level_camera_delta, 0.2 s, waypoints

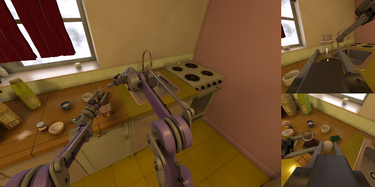R -218 441 673, -70 58 42, 51 0 86, 35. L -281 480 634, 23 -17 96, 97 1 -24, 62. Camera 698, 0 61 79, 100 0 0

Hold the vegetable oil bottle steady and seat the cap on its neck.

R481463486500483501490 L500500500500500500494
